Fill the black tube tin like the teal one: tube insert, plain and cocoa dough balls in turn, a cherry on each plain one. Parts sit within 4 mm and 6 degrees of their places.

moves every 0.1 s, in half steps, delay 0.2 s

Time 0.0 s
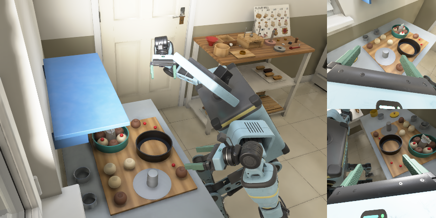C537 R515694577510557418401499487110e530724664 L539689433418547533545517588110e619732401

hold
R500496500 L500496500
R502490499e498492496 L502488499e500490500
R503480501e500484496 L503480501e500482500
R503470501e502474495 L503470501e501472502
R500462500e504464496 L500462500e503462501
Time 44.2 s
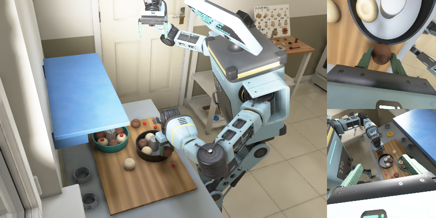C537 R498634571510557418401499487110e522664652 L519740489500600500584500554049e555678418

L476506523501496502500
hold
hold
hold
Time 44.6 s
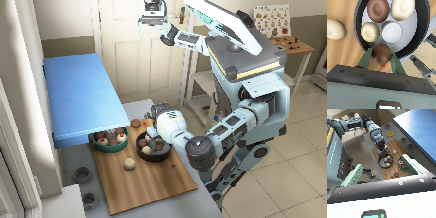C537 R498634571510557418401499487110e522664652 L511741496500600500582500557049e546680428

L499516498497500499500
L499532498
L500538500497500499500
L500536500
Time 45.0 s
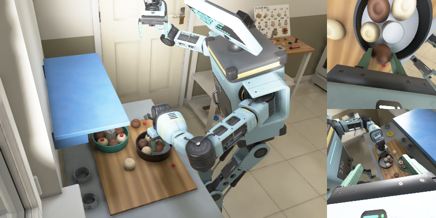C537 R498634571510557418401499487110e522664652 L511744496501600499582500557049e546680429

L500530500
L500526500
L500520500
L500520500500500500506
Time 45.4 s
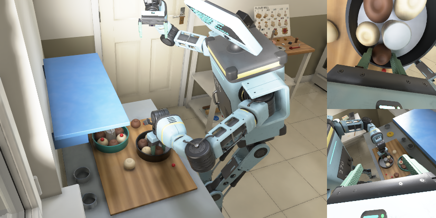C537 R498634571510557418401499487110e522664652 L511751496501600498582500557049e546684430

L500512500
hold
hold
R495532494508506498500 L500476500
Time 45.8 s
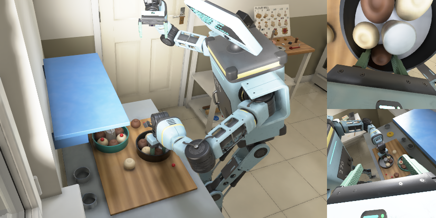C537 R498634571510557418401499487110e522664652 L511754496501600498582500557055e546686431

R487566488516512496496 L499450498500498500500
R484592486521516494500 L495438498500494500500
R480606483525520492490 L488440495500490500503
R480614483528522493500 L467458483500480500500
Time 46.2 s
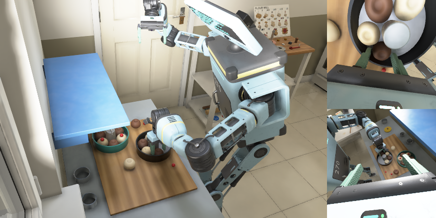C537 R497643569507563422400502493106e523666653 L511748496501600498581500558055e546683430

R480612483528520493493 L448476472500468500505
R480612483528520493500 L438492466500464500500
R480612483528522493493 L434498466500462500504
R481612485528522493500 L436504467500462500500e488492513
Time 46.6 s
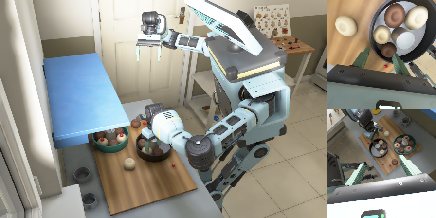C537 R493667565500577436401508509093e524671654 L503739492501600499570500572064e545679429

R482612487528520493493 L436508467500464500500
R484610486528520493500 L435512465501464502500
R483610484528522493493 L439516468501464502500
R481610485528522493500 L445518472498468501500
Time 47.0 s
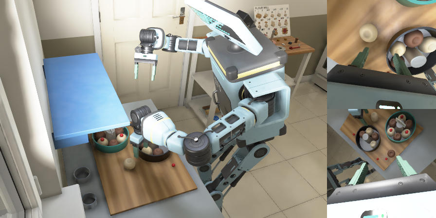C537 R489692562496588453404510526079e523676650 L488741485502600499547500588068e543678432

R481608485528520493500 L455520478498474501503
R483608484528520493500 L475514486498484501500
R483608484528522493500
R483608484528522493500 L499500498
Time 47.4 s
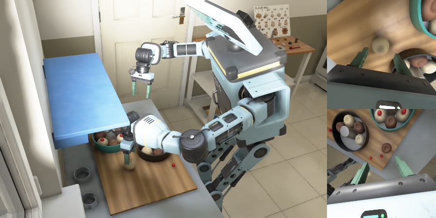C537 R485715558496596473410508543072e520683642 L478745479502600499526500596071e540679437

R483604484526520494497 L500498500501500502500
R486590485522516495500
R489568488519514497500
R495538494511508499500
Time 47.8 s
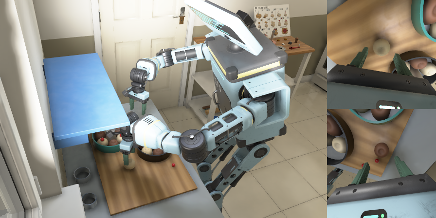C537 R481738555499600493418503557069e517690629 L477744479501600499526501597071e540679437

hold
R498500501
hold
L500506500
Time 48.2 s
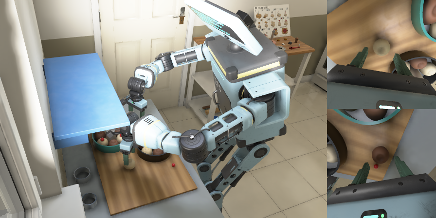C537 R480745553500600500421500561069e516692622 L477744479501600499526501597071e540679437

L499526498
L499548498
L500552500
L500542500
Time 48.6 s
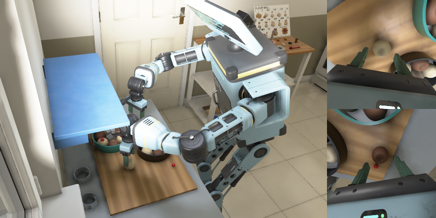C537 R480745553500600500421500561069e516692622 L477748479501600499525501597071e540680437

L500524500501500502500
L500508500
hold
L500498500500500500478
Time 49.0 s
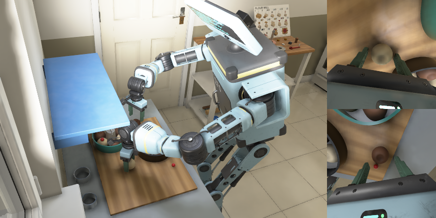C537 R480745553500600500421500561069e516692622 L477756479500600499525500597071e540685439

L500500500
hold
hold
hold
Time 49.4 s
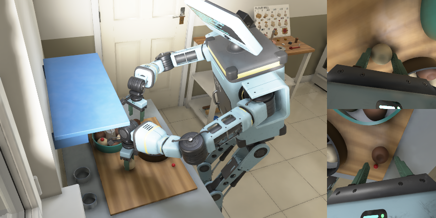C537 R480745553500600500421500561069e516692622 L477755479500600500525500597054e541684439

hold
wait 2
L500472500
L504442503
L519420515500494500500
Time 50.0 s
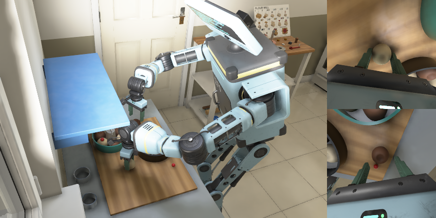C537 R480745553500600500421500561069e516692622 L477755479500600500525500597050e541684439

L542420530500486500500
L562426543500484500500
L574438550500484500500
L583452557500482500500
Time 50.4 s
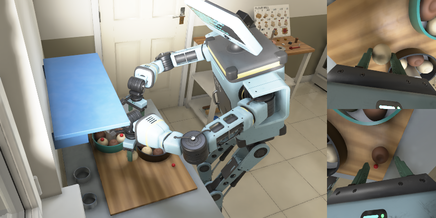C537 R480745553500600500421500561069e516692622 L482741482500600500521500598049e541679434

L586464560501482497500
L590478562501482497500
L592494563501482497500e497508508
L586522560500484500500
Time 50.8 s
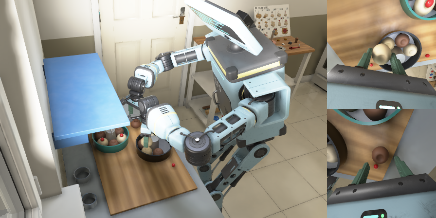C537 R480745553500600500421500561069e516692622 L499730493500600499508501600049e543677431

L574548552500484500500
L548560534501486497500
L521554514502490499500
L506534504
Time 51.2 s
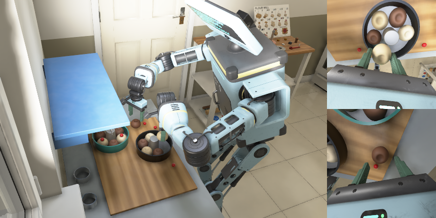C537 R480745553500600500421500561069e516692622 L517734505500600499496501600049e543681434

hold
hold
hold
L500516500
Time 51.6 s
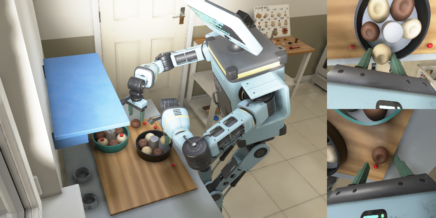C537 R480745553500600500421500561069e516692622 L520741507500600500491500600049e544686435

L502532499
L502538499
L500534500
L500530500
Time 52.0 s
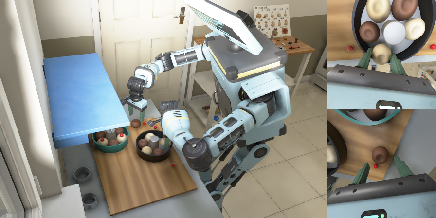C537 R480745553500600500421500561069e516692622 L520746507500600500491500600049e545688435

L500528500
L500522500
L500518500500500500506
L500512500
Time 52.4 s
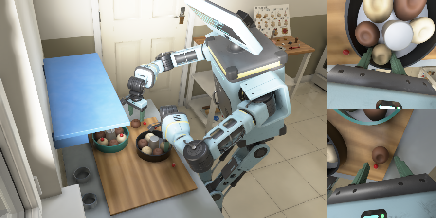C537 R480745553500600500421500561069e516692622 L520752507500600500491500600049e546691435

hold
hold
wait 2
L500476500
L500450500
